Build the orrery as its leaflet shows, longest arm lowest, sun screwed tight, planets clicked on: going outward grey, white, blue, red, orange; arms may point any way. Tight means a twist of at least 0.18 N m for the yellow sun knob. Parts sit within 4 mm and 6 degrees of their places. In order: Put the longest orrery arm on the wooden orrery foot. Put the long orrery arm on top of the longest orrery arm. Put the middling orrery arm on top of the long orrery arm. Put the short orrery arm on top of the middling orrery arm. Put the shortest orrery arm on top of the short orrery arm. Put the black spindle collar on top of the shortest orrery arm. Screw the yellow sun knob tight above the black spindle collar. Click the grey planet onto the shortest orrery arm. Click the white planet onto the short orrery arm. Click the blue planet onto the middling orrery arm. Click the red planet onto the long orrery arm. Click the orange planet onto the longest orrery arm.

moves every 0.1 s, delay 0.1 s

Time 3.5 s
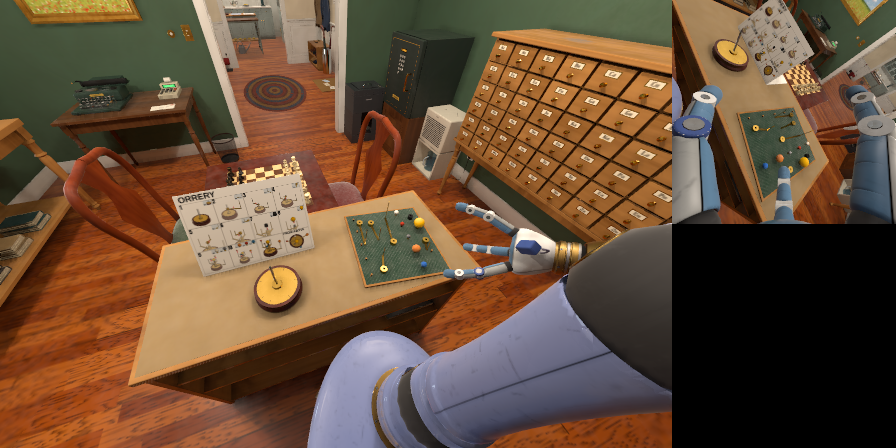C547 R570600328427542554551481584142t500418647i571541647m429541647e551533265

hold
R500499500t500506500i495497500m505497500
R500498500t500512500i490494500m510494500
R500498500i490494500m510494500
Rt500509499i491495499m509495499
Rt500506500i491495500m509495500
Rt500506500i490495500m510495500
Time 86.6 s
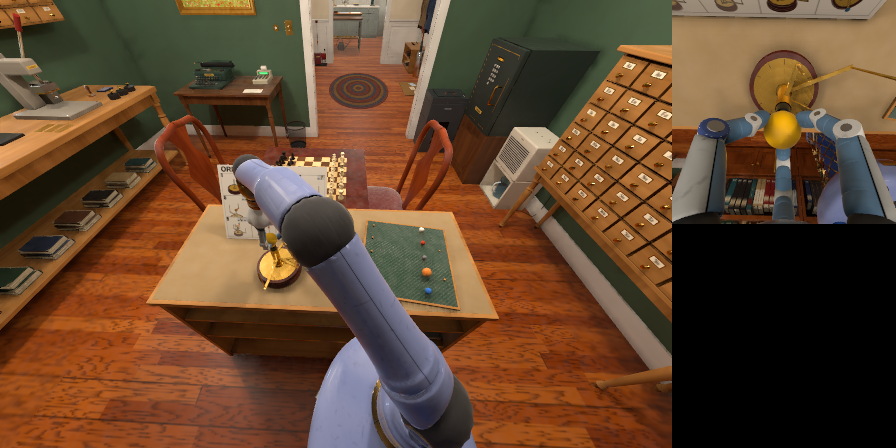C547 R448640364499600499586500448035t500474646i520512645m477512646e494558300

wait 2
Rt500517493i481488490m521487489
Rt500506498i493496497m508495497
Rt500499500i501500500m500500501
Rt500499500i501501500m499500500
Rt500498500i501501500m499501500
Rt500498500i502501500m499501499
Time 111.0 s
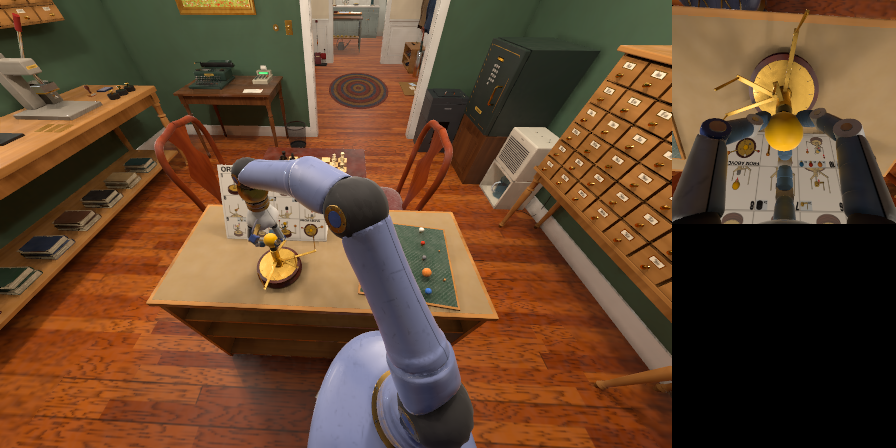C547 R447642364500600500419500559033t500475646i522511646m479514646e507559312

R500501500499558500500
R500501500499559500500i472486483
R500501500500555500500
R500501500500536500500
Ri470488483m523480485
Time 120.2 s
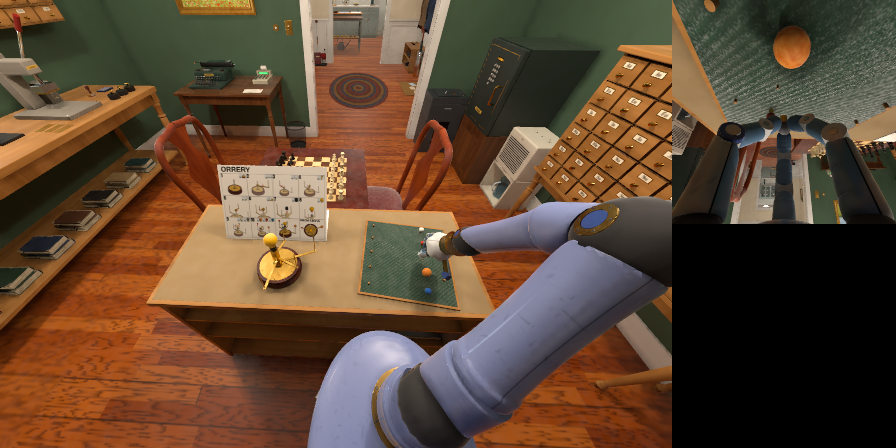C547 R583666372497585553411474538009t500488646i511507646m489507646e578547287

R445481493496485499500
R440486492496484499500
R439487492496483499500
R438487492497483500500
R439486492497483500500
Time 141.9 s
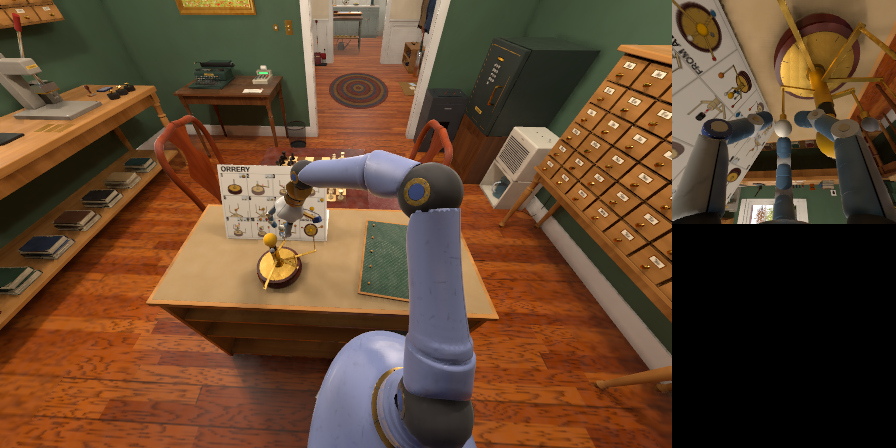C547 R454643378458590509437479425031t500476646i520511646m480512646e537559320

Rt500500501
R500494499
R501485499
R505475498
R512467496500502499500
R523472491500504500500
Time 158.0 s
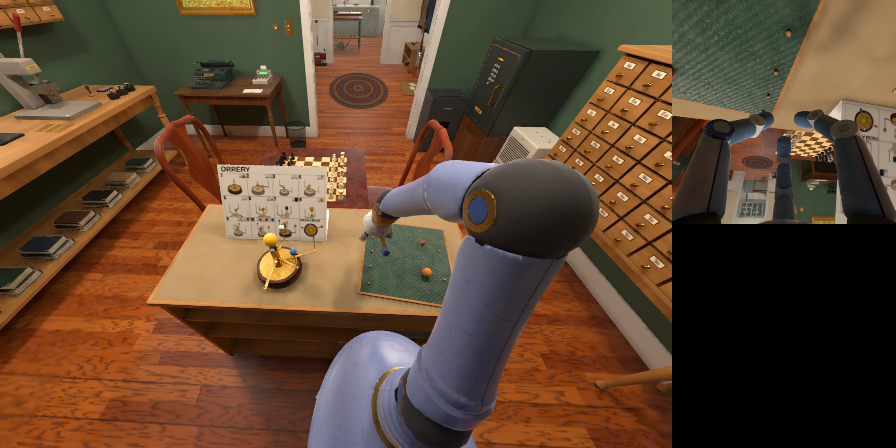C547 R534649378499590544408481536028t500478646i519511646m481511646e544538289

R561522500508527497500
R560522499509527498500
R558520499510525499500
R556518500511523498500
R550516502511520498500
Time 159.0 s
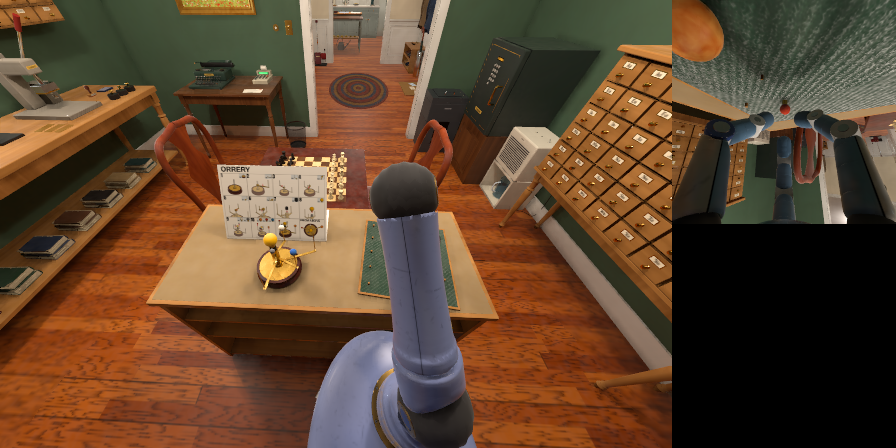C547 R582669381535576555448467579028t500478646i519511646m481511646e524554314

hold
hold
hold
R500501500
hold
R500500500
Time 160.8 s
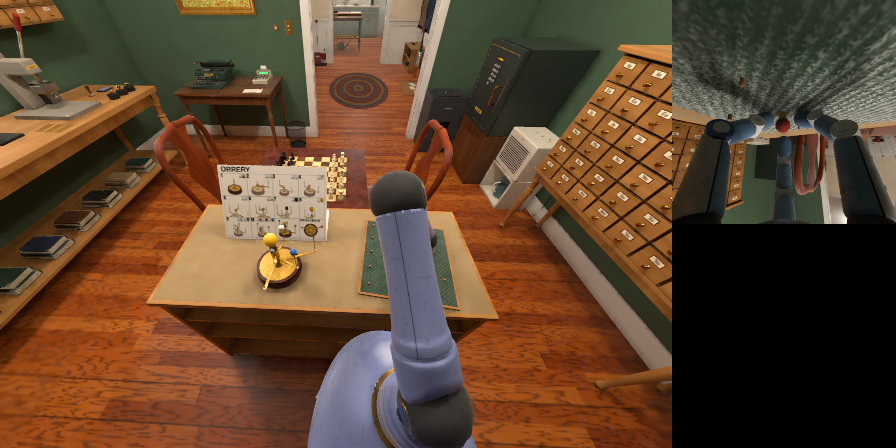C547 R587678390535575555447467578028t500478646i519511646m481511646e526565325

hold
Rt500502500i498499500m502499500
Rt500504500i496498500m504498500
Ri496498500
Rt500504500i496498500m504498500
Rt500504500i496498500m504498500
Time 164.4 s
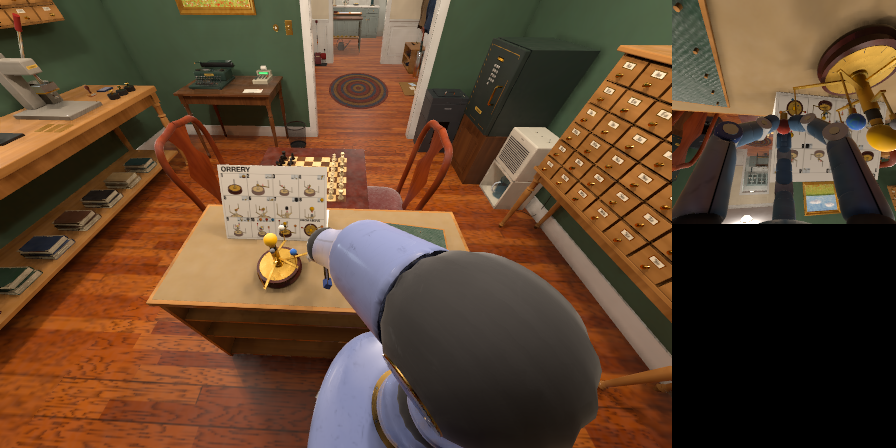C547 R486638353491580559408470526011t500486646i512507646m490506645e519535261

R442487479502488502500i483487489
R442487479503488501500
R442488479503488501500
R446489480503488501500
R456493484503490501500
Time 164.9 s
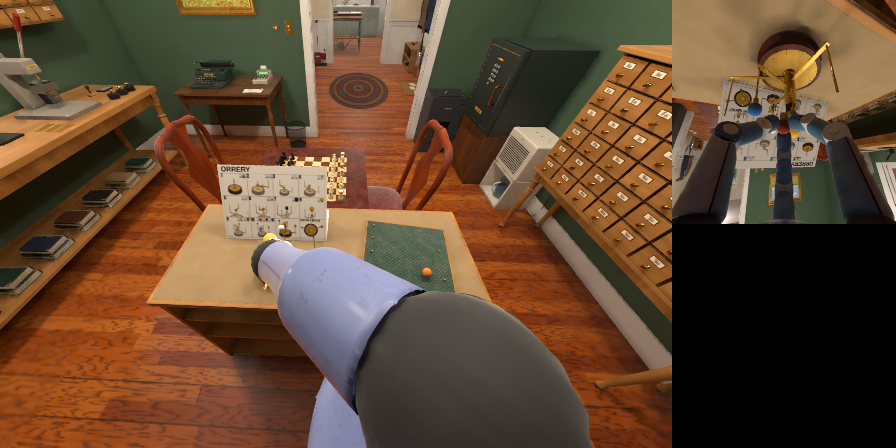C547 R455632342477577559405468505011t500486646i512507646m490506645e515536255

R466499489502492501500
R480509493501495501500
R491515497
R497511499
hold
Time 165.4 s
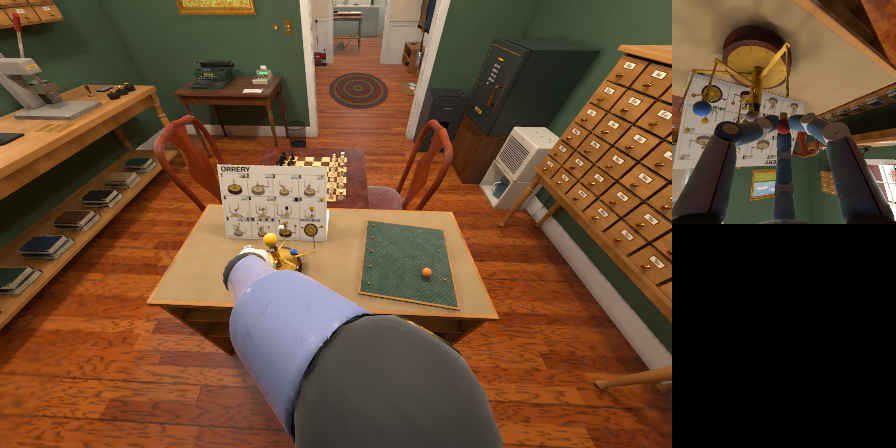C547 R442635337471576559406468495011t500486646i512507646m490506645e507539253

R501500500
R501500500
hold
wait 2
Re504498504
Rt500516491i483486488e506497508
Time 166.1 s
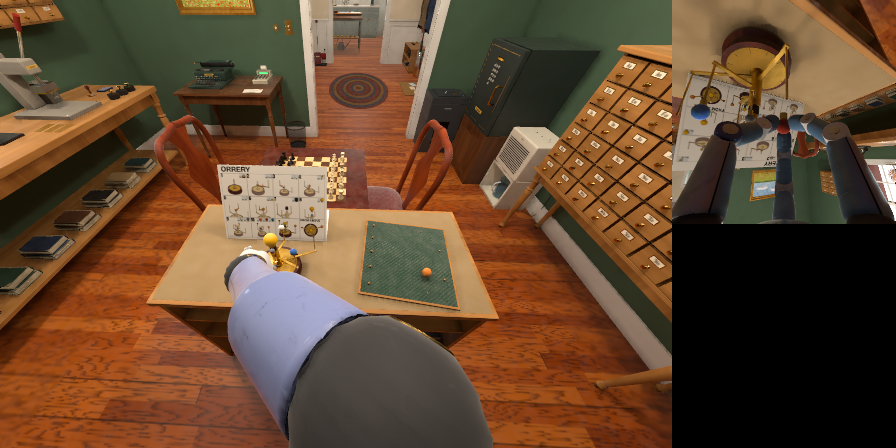C547 R442635337471576558406467495011t500486646i512507646m490506645e506540253

R500499500e508496510
Re508496512
Re509496513
Re509496513
Re510497514
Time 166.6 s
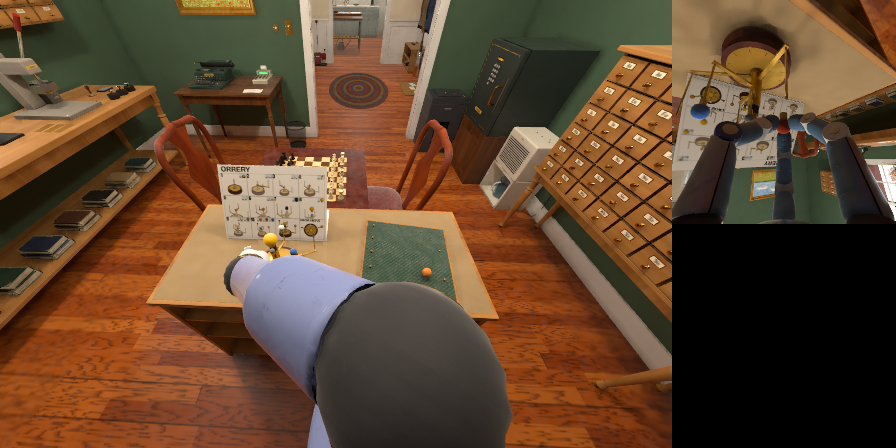C547 R442635337471576558406467495011t500485646i512507646m490506645e510538258

R500499500e509497514
R500499500501500501500e508498511
R500501498503500501500e502499503
R500504497505500502500m516489489e496501496
R500507496506500503500
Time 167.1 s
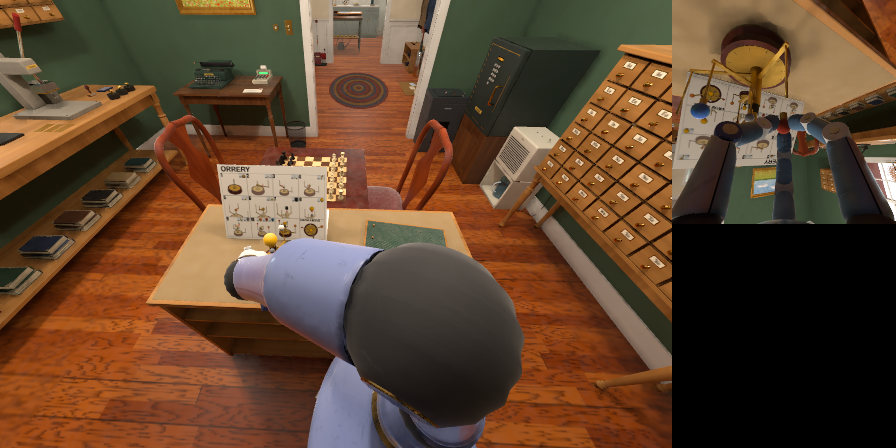C547 R442635337470574560406467494011t500486646i512507646m490506645e513537263

R500509496506500503500
R499508497
R499507499
R500507500
R501505500
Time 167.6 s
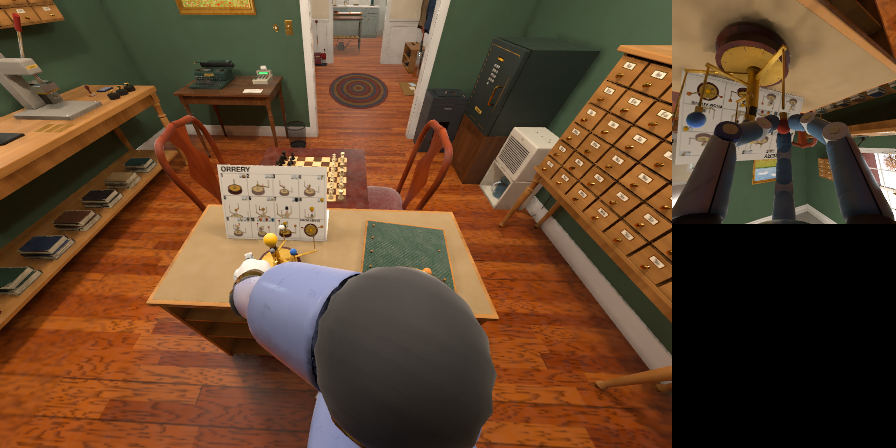C547 R442639336467569565407464492011t500485646i512507646m490506645e508538260

hold
hold
R500500500
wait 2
R500502500
R500504500
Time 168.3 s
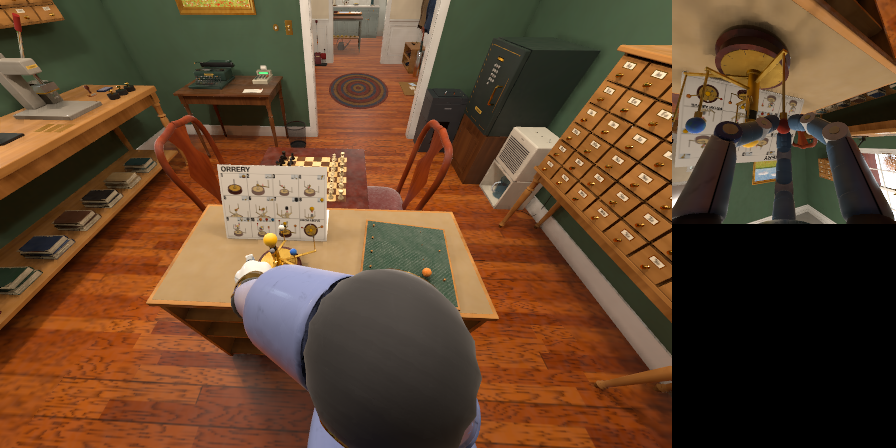C547 R442641336467569565407464492011t500485646i512507646m490506645e507539260

R500504500
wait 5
Rt501516491m515489489
hold
hold
R501500501497500498500
R500499501495500497500e501500500
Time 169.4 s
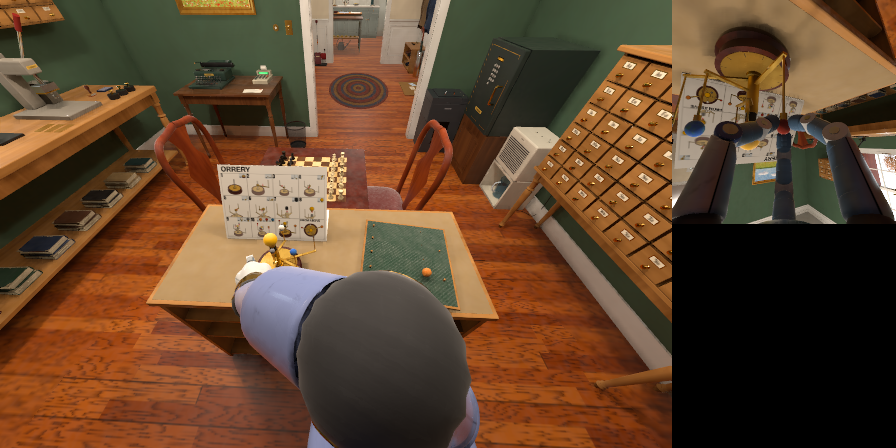C547 R442642336467569565407464492011t500486646i512507646m489506645e506539260

R499499501496500498500
hold
R500500500499500500500t501512494i489490493m509493495
Rt501512494
Rt501513494
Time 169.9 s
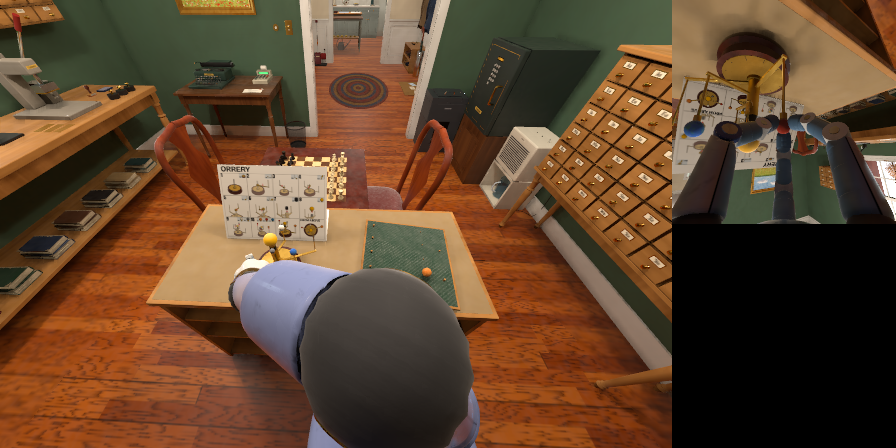C547 R442641336469573561406466493011t500485646i512507646m490506645e507539260

R500500500t501513494
hold
hold
R500499500
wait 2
Rt501515492i486489491m511492493
Rt501516492i485488491m512491493
R501499500t501517491i484487489m514490491
Rt501518490i483487488
Rt501518490
Rt501518490
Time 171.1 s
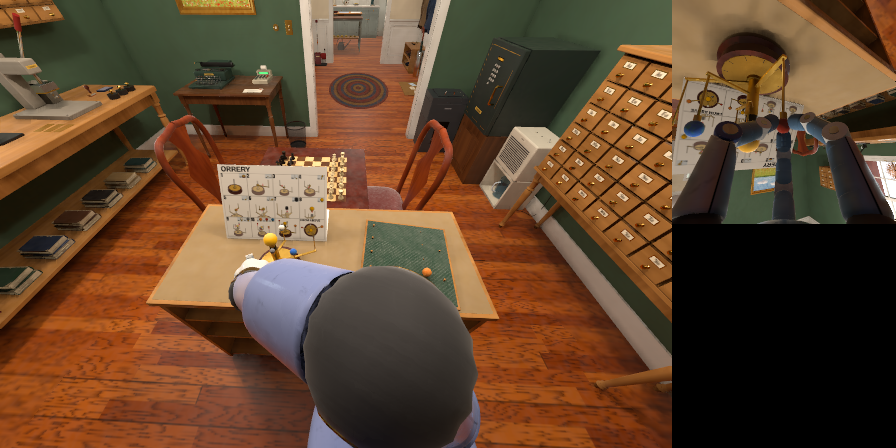C547 R442641336469573561406466494012t500484647i513507647m490506646e507539260

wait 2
Rt500509496i491493495m507495496
Rt500499500i499500500m501500500
R500500500i501500500m499500500
Rt500499500i501501500m498501500
Rt500499499i502501499
Rt500498500m498501500
Rt500493499i506504499m492504500
Rt500494500i505503500
Rt500496500
Rm497502501
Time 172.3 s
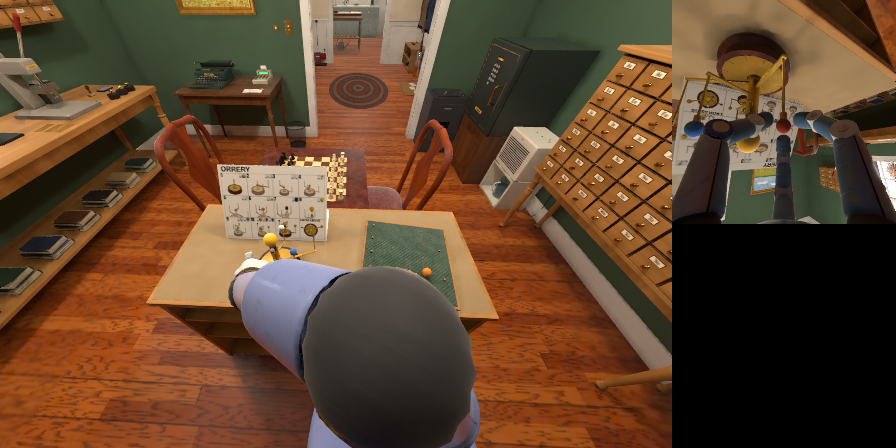C547 R442641336469573561406466494028t500477646i519511646m482510646e507539260

hold
hold
R501494500
R501485500
R504475501
R509467503499502500500
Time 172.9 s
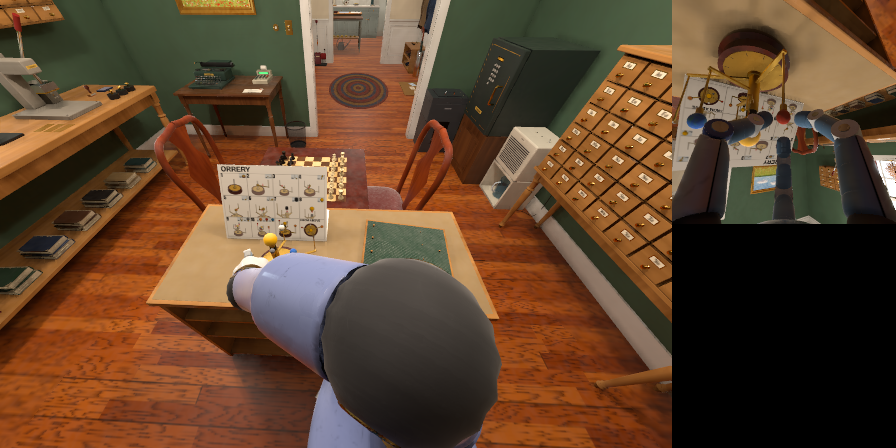C547 R442639336469573561406466494030t500477646i520511646m480511647e510538261

R519470506497505501500
R531483508496507501500
R541498512494510500500
R550508515493513500500
R555514516493514500500
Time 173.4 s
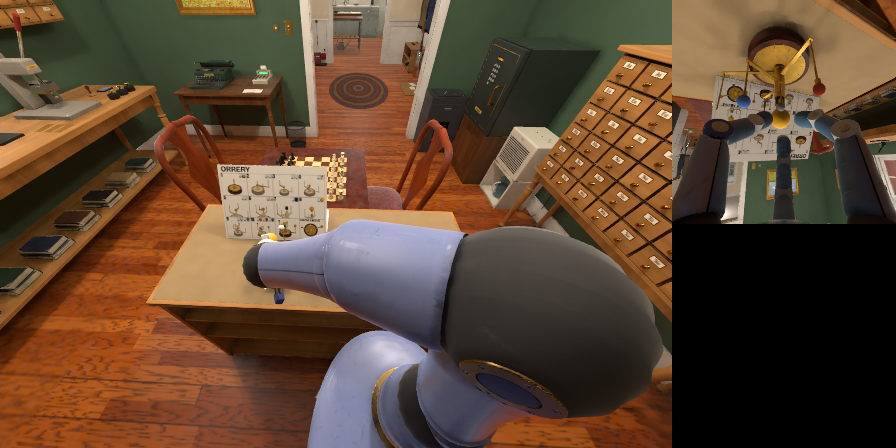C547 R454628339474576560407465505030t500477646i520511646m480511647e526534264

R558516516493515500500
R558516516494515500500
R558517516494516500500
R558516514494516500500
R558516512495516499500
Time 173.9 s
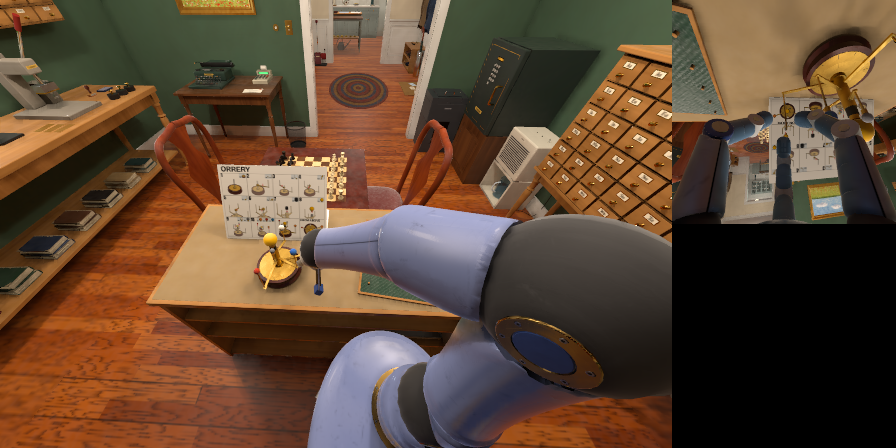C547 R488637349490583554413466536030t500477646i520511646m480511647e534533266

R559516510496516499500
R559517507496517499500
R559517504496517499500
R560517501497517498500
R559516498498516498500
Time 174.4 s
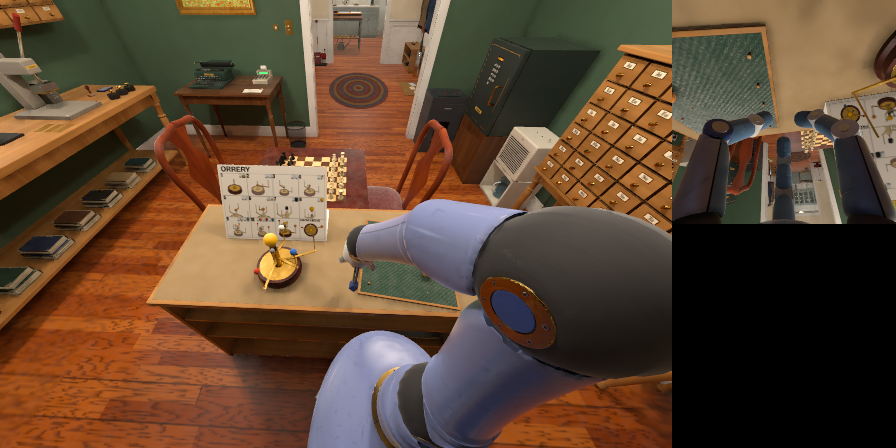C547 R520646352506587548427470562030t500477646i520511646m480511647e535533268

R559516496498516498500e489502509
R559516495499517498500
R559516495500517497500
R559516496500517497500
R558516496500516497500
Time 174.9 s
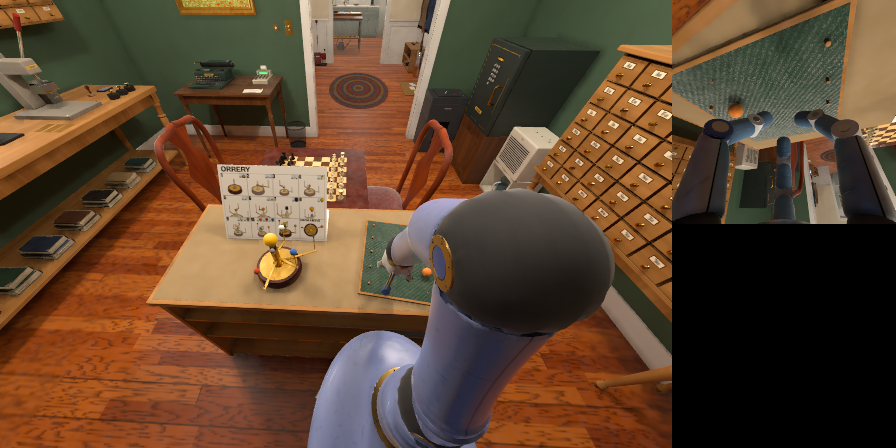C547 R552655350522588543448474581030t500477646i520511646m480511647e530534274

R553516497500514497500
R545516499501511498500
R533517503501508498500
R520517506501505499500
R510514506500502499500
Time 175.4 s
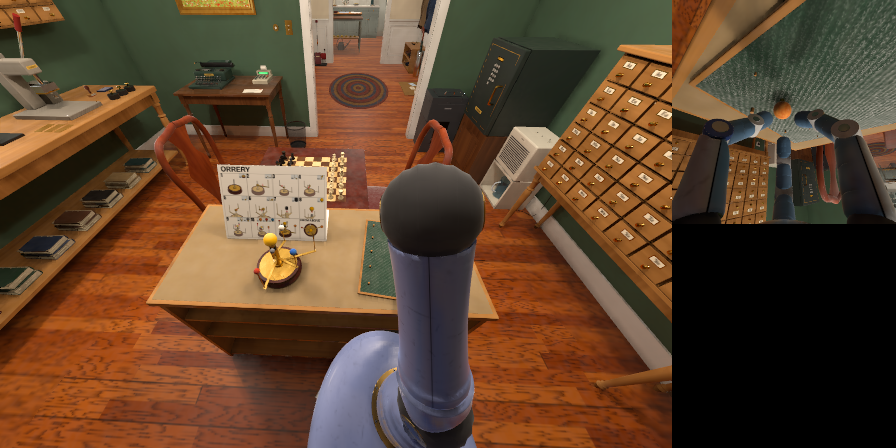C547 R575664349532587538464474590030t500477646i520511646m480511647e523541292

hold
hold
hold
hold
hold
hold
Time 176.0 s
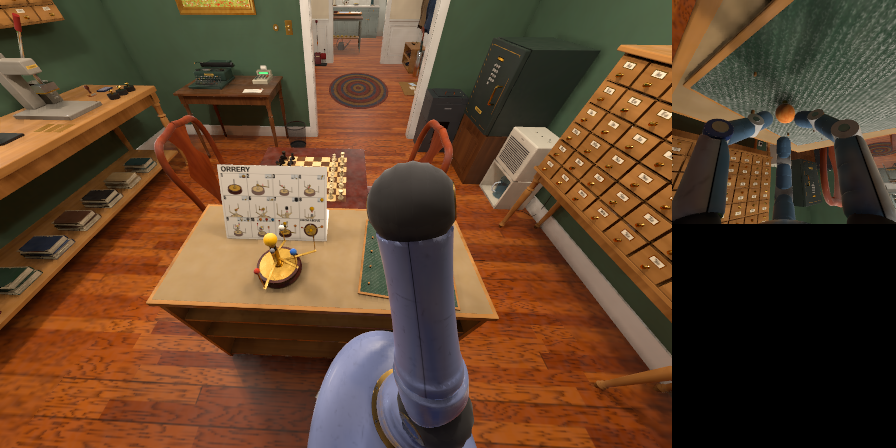C547 R577666350533587537465475590030t500477646i520511646m480511647e521544298

hold
R500499502500502500500t500494500i506504500m495503500
R500499503500505500500m494504500
R501501506500509500500
R501504507500512500500
R502507508500511500500
R503509508500509499500
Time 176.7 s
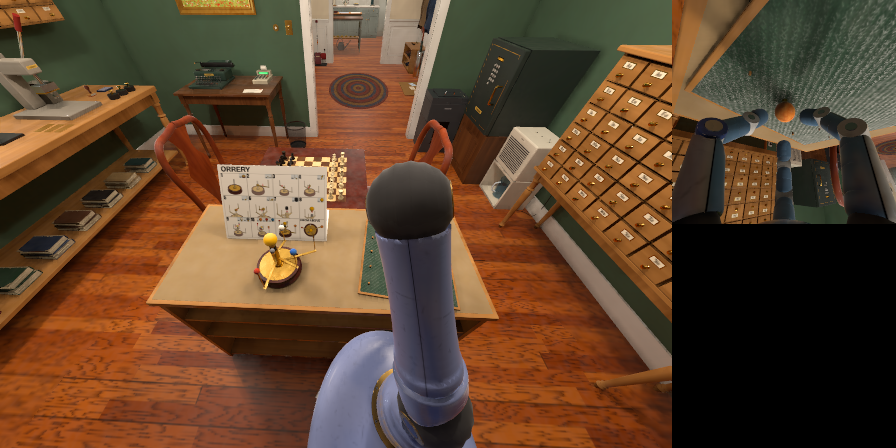C547 R577667352536587534473475593042t500471646i525514646m475514647e520545300

R506514508500506500500
R508518507
R509517506
R507513504
R503507502
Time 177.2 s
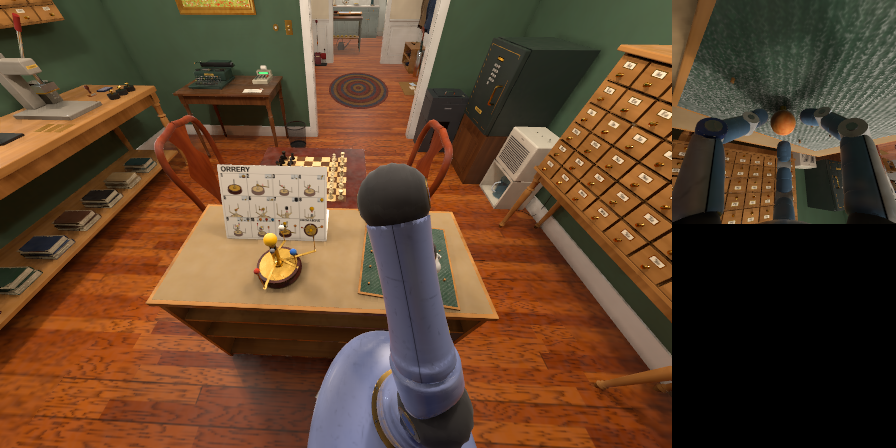C547 R580675356540587530484475595043t500471646i526515646m474515647e519552310

hold
R500500500
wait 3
Rt500504500i496498500m504497500
hold
Rt500504500m504497500
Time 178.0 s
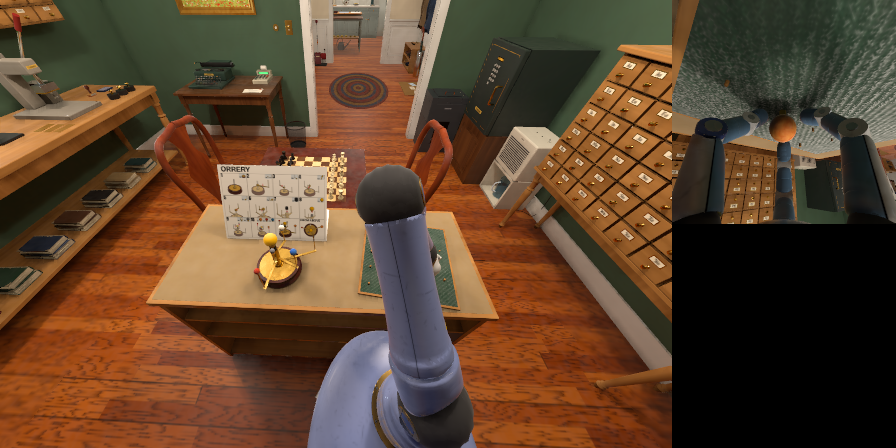C547 R581677357540587530484475595042t500471646i525515646m474515647e519554312

Rt500504500i496498500m505498500
Rt500504500i497498500m505498500
Rt500504500i497498500m505498500
Rt500504500i496498500m505497500
Rt500499500i496498500m505497500
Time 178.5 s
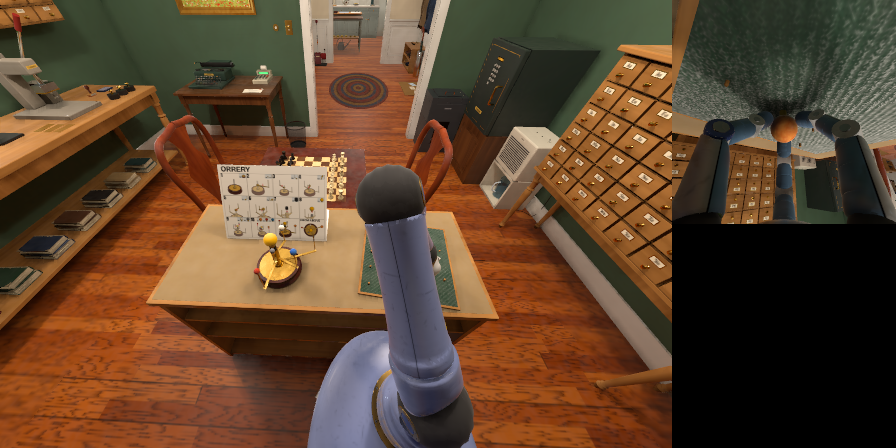C547 R581677357540587530484475595029t500478646i520512646m481511647e519554312

Rt500501500i499499500m502499499
Rt500507497i492495496m509495495
Rt500514494i485491492m516491490
Rt500517492i481489489m521488488
R500494500
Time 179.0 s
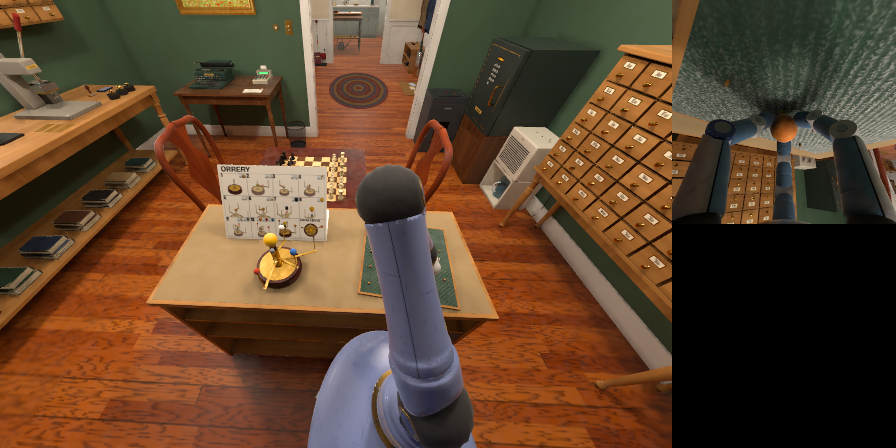C547 R581677357540587530484475595025t500479646i518510646m483510646e519554312

R500485500i481490489m519489489
R498473500499499500500
R495461501498497500500
R489458503497493501500t500514494i483491491m516490491
R481465504495488501500t500516493i481490490m518489490
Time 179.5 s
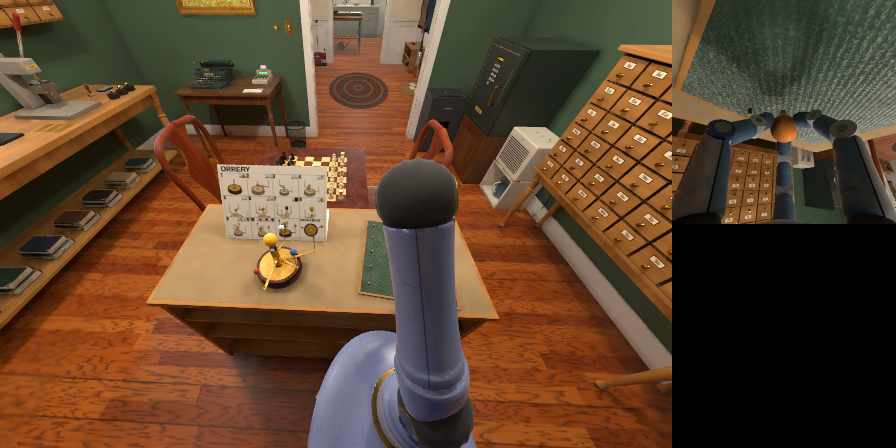C547 R580666357539587530482476595024t500479646i518510646m484509646e526545301

R473474506493483502500
R464481508491479503500
R460485508491475503500
R457487509492474504500
R457487509492473505500
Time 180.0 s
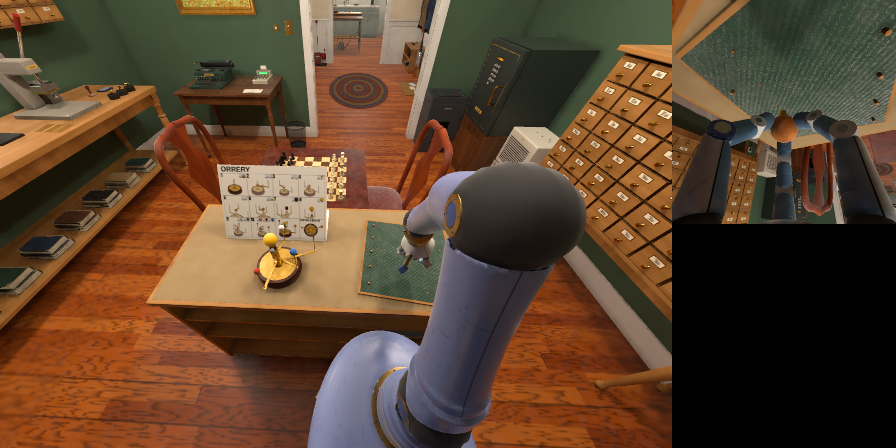C547 R567654359529591529458485590024t500480646i518510646m484510646e538537285

R457487509493473505500
R456487509495472505500
R456488508496472505500
R457488508497472505500
R457488509498472505500
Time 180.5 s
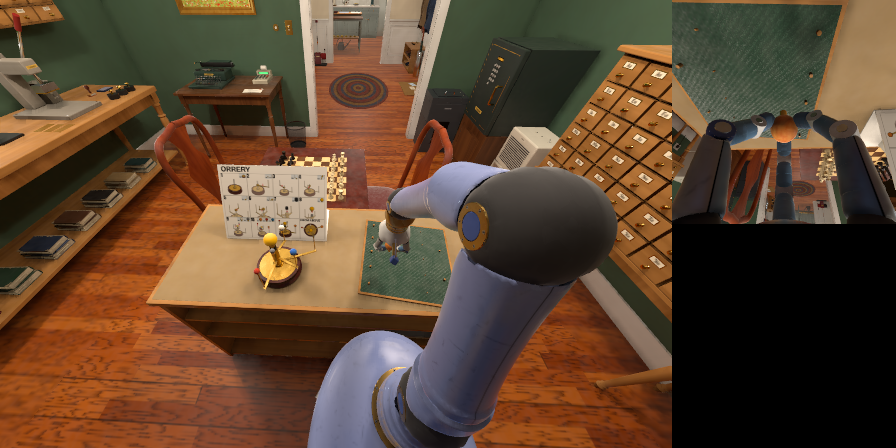C547 R542646364507596527419490558024t500480646i518510646m484510646e539536282

R456488509499472506500
R456488509500472506500
R457488509501472506500
R457488509502473506500
R457488509504473506500
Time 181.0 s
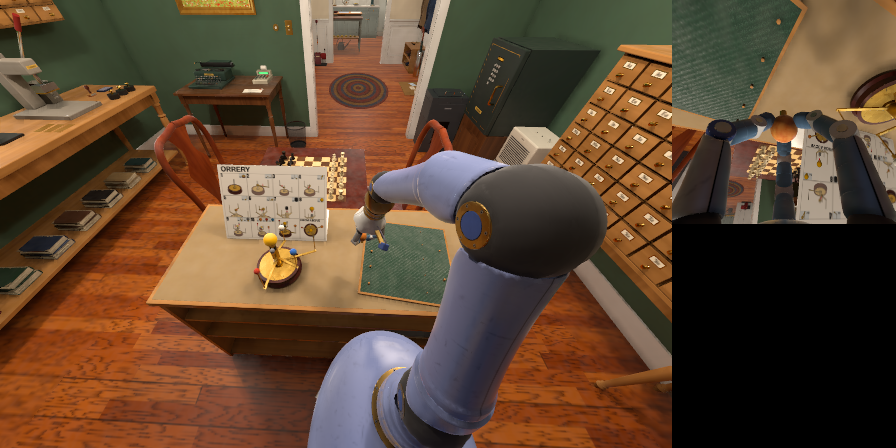C547 R519640368487596523402483512024t500480646i518510646m484510646e539536285

R456488509505473507500
R456487508506473507500
R457488508507473507500
R459488508508475507500
R462490508508477506500
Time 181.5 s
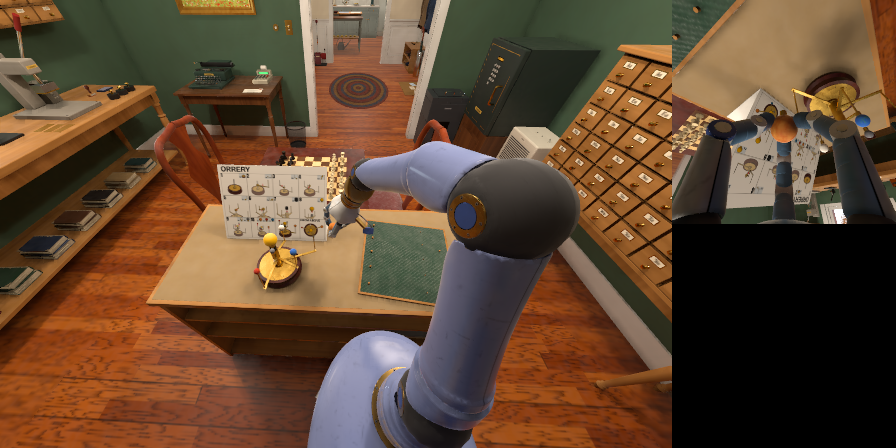C547 R498634372469593521408476469024t500480646i518510646m484510646e540538290

R468493507507481505500
R475498505506486505500
R484506503504491504500
R491514502502495502500t500514494i484490491m516489491
R496514501501498501500t500511495i488492493m512491493
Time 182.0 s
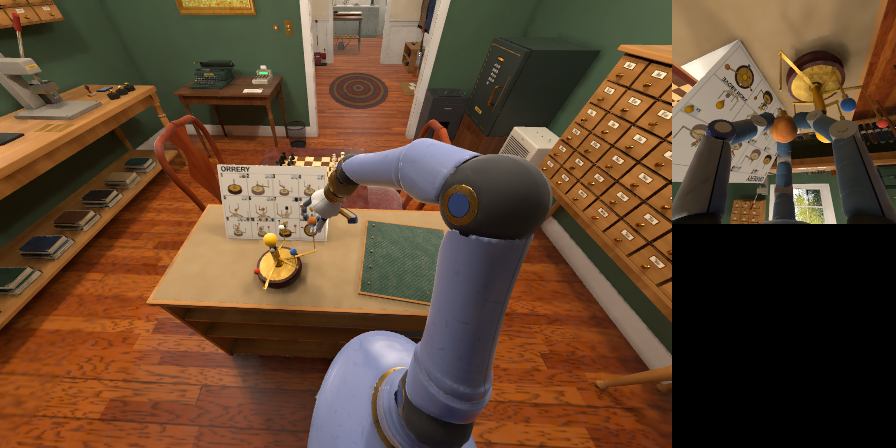C547 R481631375454587518427475436024t500480646i518510646m484510646e541541297

R499507501
Rm512492494
R501500500i487493494
hold
hold
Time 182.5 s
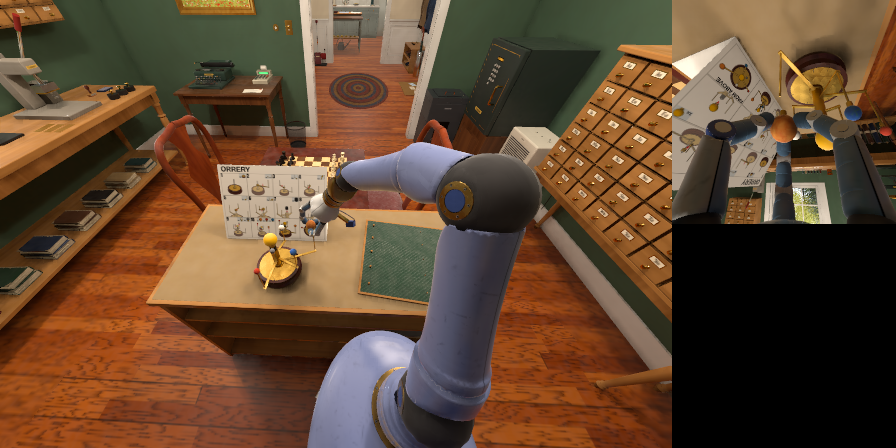C547 R480635375453586518429475435024t500479646i518510646m483509646e541543299

hold
hold
R502506502499500500500
R503511503497500500500
R503513503
R502511501
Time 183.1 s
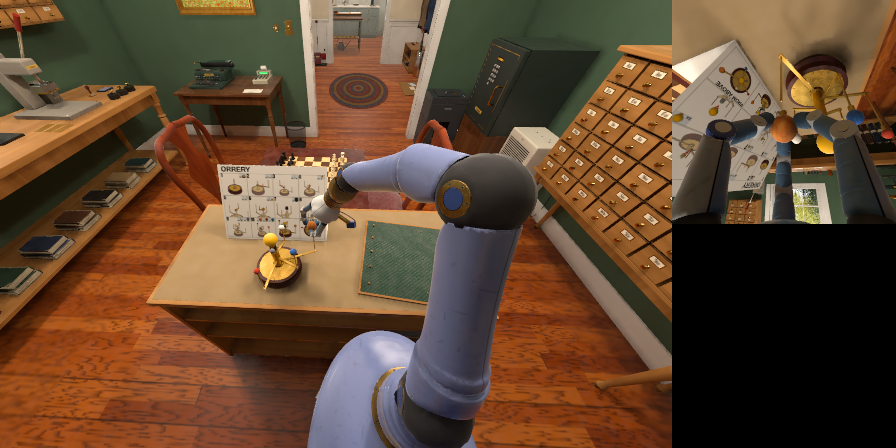C547 R480638376453587516429473435024t500479646i518510646m483509646e542544301

R501508500
R500506500
hold
R500501500
hold
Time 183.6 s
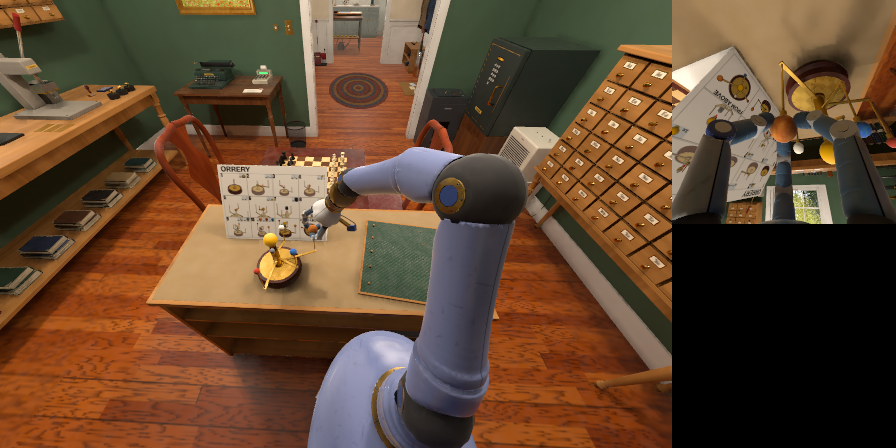C547 R481642376453587516429473435024t500479646i518510646m483509646e542545304

R500500500i488492494
hold
hold
R500502500
R500504500
R500504500
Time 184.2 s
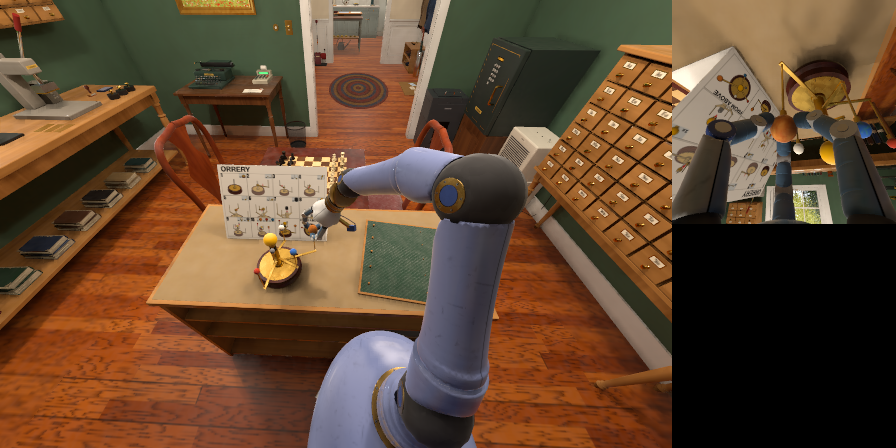C547 R481642376453587516429473435024t500479646i518510646m483509646e542545304

Rt500512495i487491493m514491493
Rt500514494i485490492m516490491
Rt500515493i483489491m518489490
Rt500516492i483488490m519488489
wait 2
R500500500
R499498500
hold
Rt500511495i488492494m513492493
R500499500500500501500t500513494i486491493m514491492
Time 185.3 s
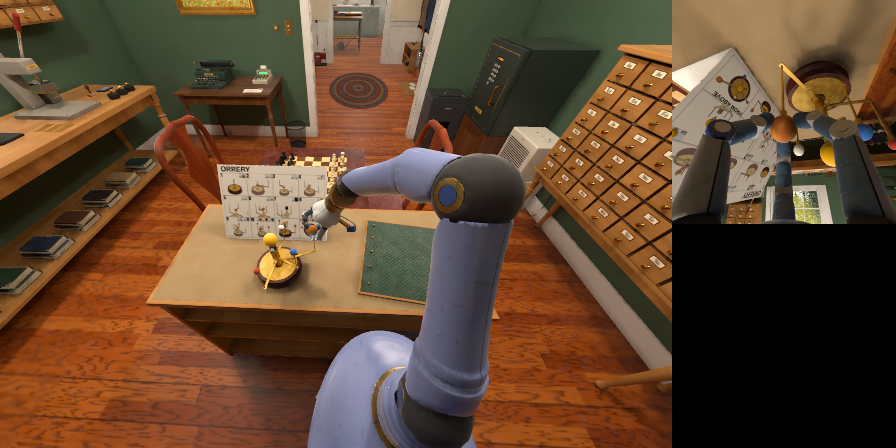C547 R480643376453587516429473435024t500479646i518510645m484509646e542546304

Rt500515494i484490492m516490491
Rt500517492i482489490m518489489
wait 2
Rt500508497i491494496m509494496
Rt500500501i499500500m500500501
Rt500499500i501500500m499500500
R500500500t500499500i501501500m499501500
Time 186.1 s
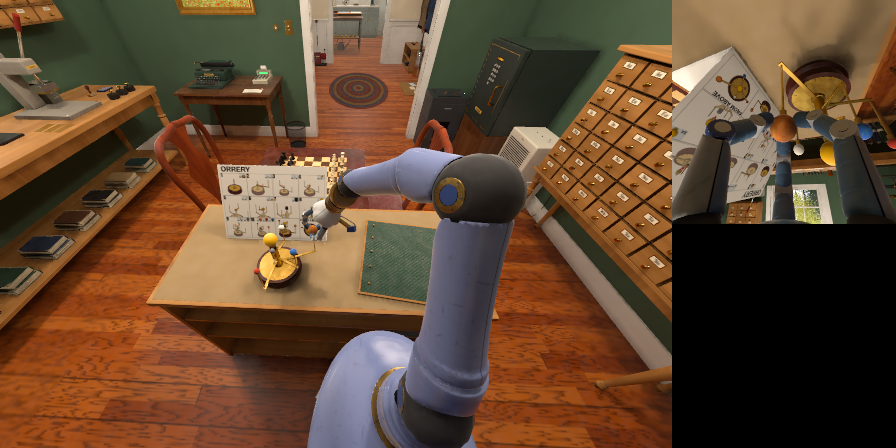C547 R480642376452586516429472435026t500478647i519510646m483510647e542546304

Rt500498499i502501499m498501499
Rt500498499m498501499
Rt500491499i508505500m491505499
Rt500489500i510506501m489507500
R500500500
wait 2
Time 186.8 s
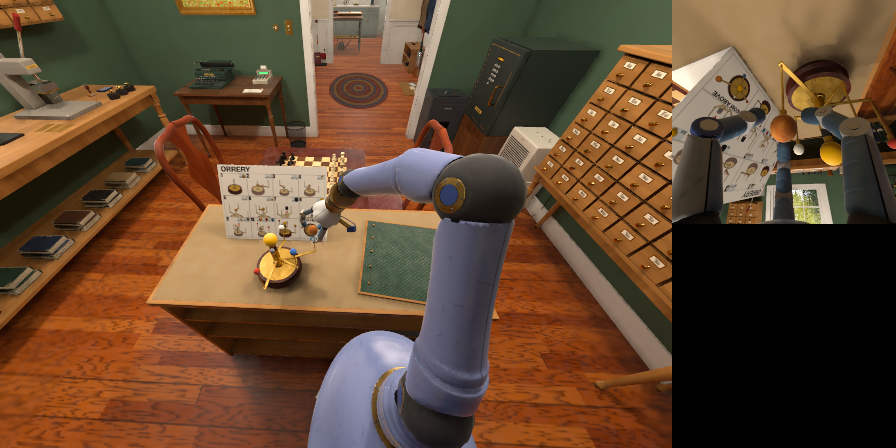C547 R480643376452586516429472435049t500466646i529516646m472516646e543546304

Rm499501500
Ri500501500
hold
R500495500
R500487500
R501476500
R503466499
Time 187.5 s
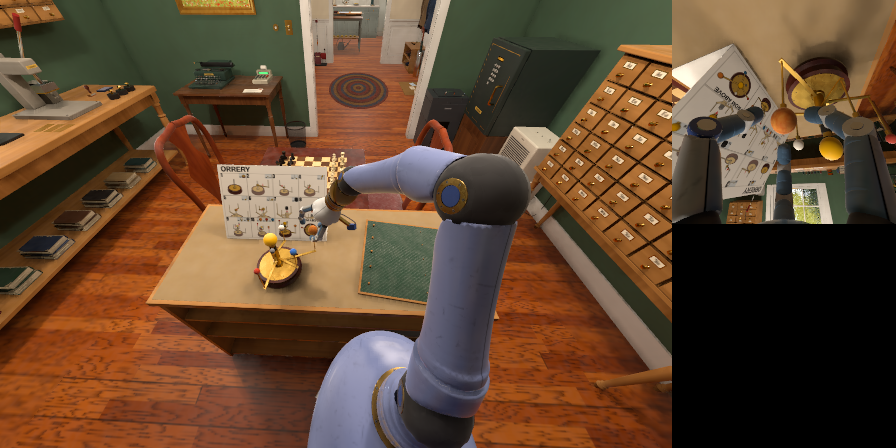C547 R480640376452586516429472435054t500465646i530517646m470518646e542545303

R507461497
R512460495
R519464494
R525468492
R526474492
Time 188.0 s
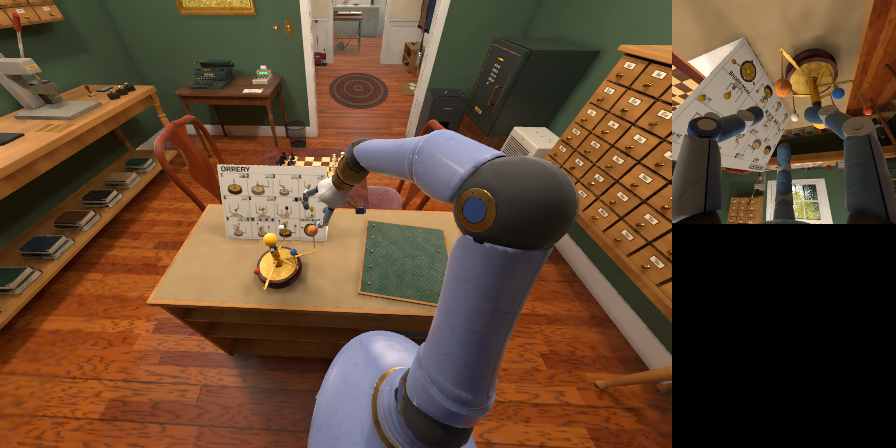C547 R487620374452586516429473435054t500465646i530517646m470518646e543539292

R521481493
R513489496
R506496498
hold
hold
